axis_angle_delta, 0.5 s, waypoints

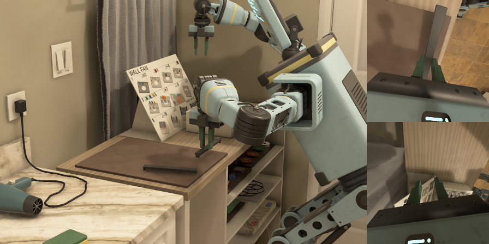R 610 -265 266, 1 0 -100, -96 -30 -1, 32. L 338 372 64, 0 -1 -100, -100 8 0, 19. Base. Camera -333 2147 706, 38 -88 -28, -92 -39 0

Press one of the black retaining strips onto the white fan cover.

right position: 0.1 0.0 0.0
left position: 2.9 -18.9 6.7; rotation: 0.00 0.02 1.00 35.0; gripper: 0.0
base: 0.0 0.0 0.0
